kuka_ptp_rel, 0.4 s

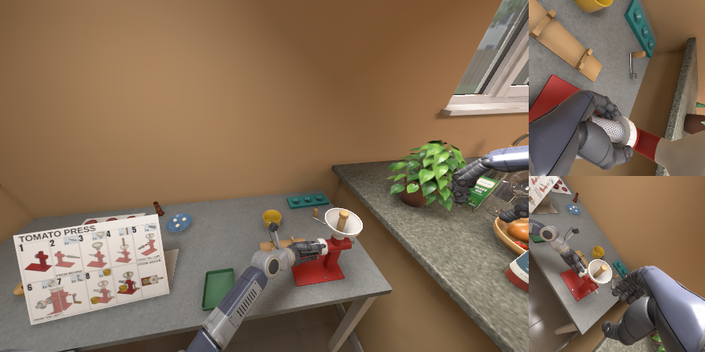R joints 80 100 -45 83 115 -102 -21, 404 -364 506, 0 0 -100, 76 65 0, 42, tips 15 18 124, 21 76 125, 4 75 126, -12 76 122, -28 78 109. L joints -16 20 -16 76 36 -37 99, 551 -149 154, 22 -97 2, -65 -13 75, 48, tips 17 -17 125, 21 -79 126, 4 -80 125, -13 -73 121, -27 -75 109. Torso joints 701. Base. Camera 123 7 723, 84 9 -54, 11 -99 0

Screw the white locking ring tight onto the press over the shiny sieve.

R: PTP_REL {A1 0.04, A2 -0.04, A3 0.01, A4 -0.02, A5 -0.01, A6 -0.02, A7 -0.07}
R: GRIP(42.2)
L: PTP_REL {A1 9.05, A2 -2.60, A3 -16.16, A4 -4.65, A5 15.04, A6 27.30, A7 -33.90}
L: GRIP(32.9)
